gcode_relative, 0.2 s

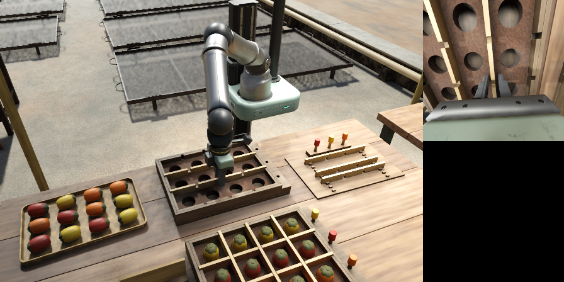R 544 -385 50, 0 0 -100, 100 -1 0, 21. Base. Camera 1297 -694 802, -76 28 -59, 36 93 -1

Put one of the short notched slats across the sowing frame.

G91 G1 X-0.3 Y0.6 Z12.9
